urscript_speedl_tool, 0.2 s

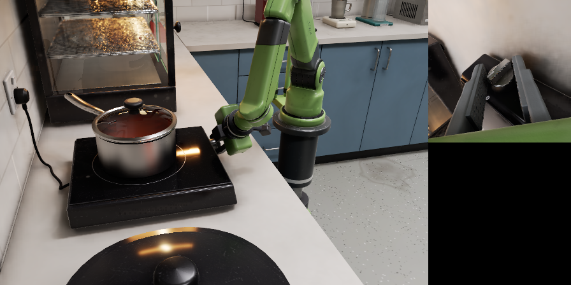R 10 489 901, -34 70 63, 33 71 -62, 32. Camera 520, 0 47 88, 100 -1 0

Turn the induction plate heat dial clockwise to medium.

speedl(in_tool([0.000, 0.007, -0.002, -0.57, 0.02, 0.18]), a=5)
rq_move(255)
